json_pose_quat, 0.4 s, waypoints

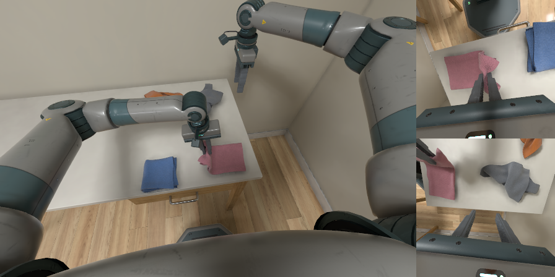R 703 -226 1038, 0 -1 -100, 100 -6 0, 60. L 471 -55 898, -1 -14 -99, 5 99 -14, 12. Base. Head -8 55. Camera 128 -10 1489, 56 -8 -82, -14 -99 0
{"right": {"position": [0.703, -0.226, 1.038], "rotation": [0.003, 0.726, 0.687, -0.001], "gripper": 0.060}, "left": {"position": [0.471, -0.055, 0.898], "rotation": [0.002, -0.025, -0.997, 0.068], "gripper": 0.012}, "base": [0.000, 0.000, 0.000], "head": [-0.141, 0.960]}

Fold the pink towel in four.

{"right": {"position": [0.703, -0.227, 1.037], "rotation": [0.002, 0.726, 0.687, -0.001]}, "left": {"position": [0.468, -0.094, 0.907], "rotation": [-0.002, -0.030, -0.999, 0.017], "gripper": 0.007}}
